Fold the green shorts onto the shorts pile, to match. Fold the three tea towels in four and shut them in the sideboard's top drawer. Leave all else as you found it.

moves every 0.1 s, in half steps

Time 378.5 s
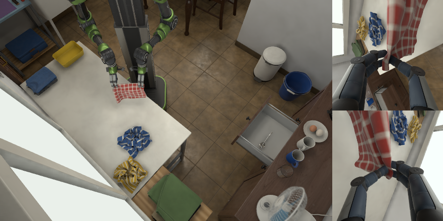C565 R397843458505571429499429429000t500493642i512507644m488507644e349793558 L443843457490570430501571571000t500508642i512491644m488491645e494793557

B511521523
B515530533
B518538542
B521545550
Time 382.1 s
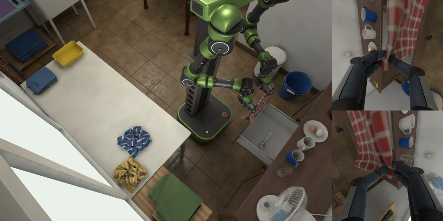C565 R632843404553571454549429449000t500493642i512507644m488507644e527793441 L665843436543570443451571551000t500508642i512491644m488492644e630793543

B557513510
B553512510
B548511509
B542509507
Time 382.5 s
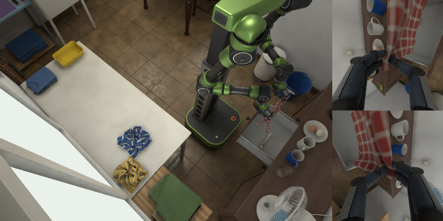C565 R655843392555571455551430451000t500493642i512507644m488507644e548793426 L687843426544571445449571549000t500508642i512491644m488492644e648793531

B536508506
B530507505
B523505504
B515503503
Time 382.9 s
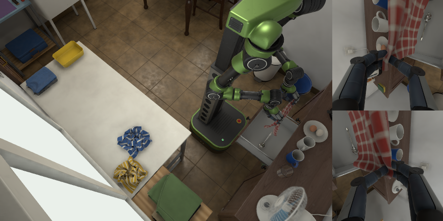C565 R668843386555571456552430451000t500493642i512507644m488507644e561793418 L700843420545570445448571548000t500508642i512491644m488492644e659793525

B507501502
hold
hold
hold
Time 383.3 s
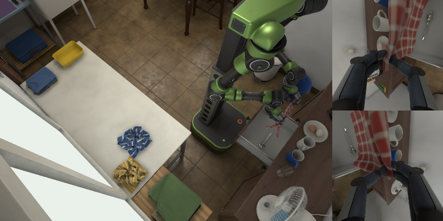C565 R669843386556571456552429452000t500493642i512507644m488507644e562793417 L701843419546570446448571548000t500508642i512491644m488492644e660793524

hold
hold
hold
hold
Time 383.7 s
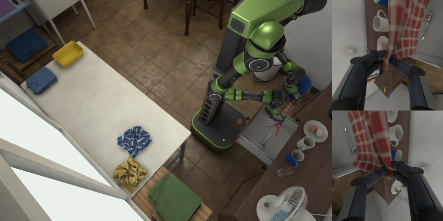C565 R669843385556571456552429452000t500493642i512507644m488507644e562793417 L701843419546570446448571548000t500508642i512491644m488492644e660793524

hold
hold
hold
hold
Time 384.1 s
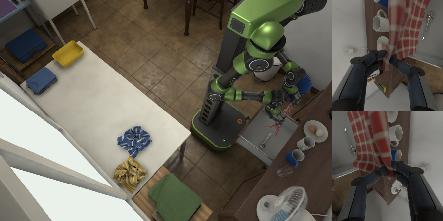C565 R669843385556571456552429452000t500493642i512507644m488507644e563793417 L701843419546570446448571548000t500508642i512491644m488492644e660793524

hold
hold
hold
hold
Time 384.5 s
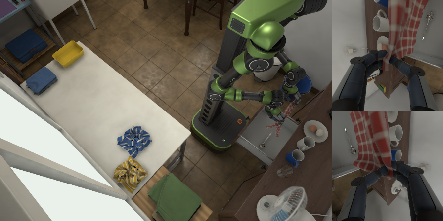C565 R669843385556571456552429452000t500493642i512507644m488507644e562793417 L701843419546570446448571548000t500508642i512491644m488492644e660793524

hold
hold
hold
hold
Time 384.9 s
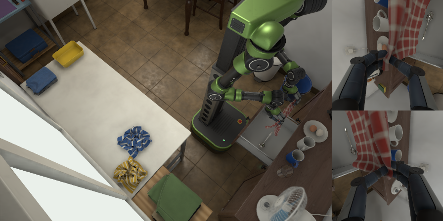C565 R669843385556571456552429452000t500493642i512507644m488507644e562793417 L701843419546570446448571548000t500508642i512491644m488492644e660793524

hold
hold
hold
hold
